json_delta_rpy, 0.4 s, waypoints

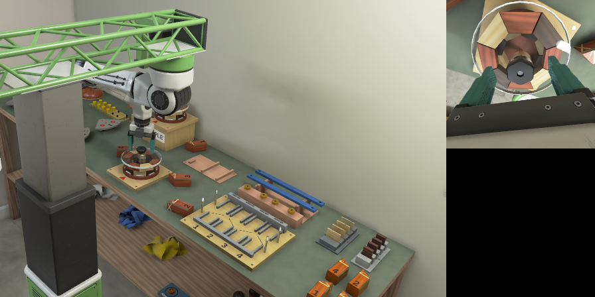R 532 362 128, 0 0 -100, 54 -84 0, 85. Base. Camera -645 -992 1126, 70 54 -48, 65 -76 10

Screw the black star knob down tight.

{"arm": {"position": {"x": 0.2, "y": 0.1, "z": 17.5}, "rotation": {"roll": 0.0, "pitch": 0.0, "yaw": 0.1}, "grip": 0.91}, "base": {"forward": 0.0, "left": -0.2, "turn_left": 0.0}}
